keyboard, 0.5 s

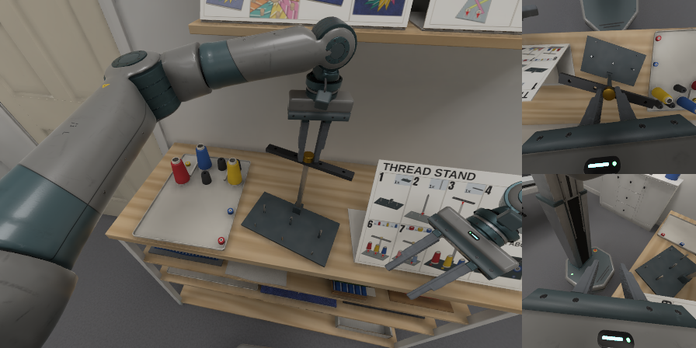R 295 480 166, -72 64 -28, -36 0 93, 49. L 123 371 434, 0 100 0, -100 0 7, 29. Base. Head 6 45. Camera 626, 0 71 70, 100 0 0

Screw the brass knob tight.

L> e23 x8
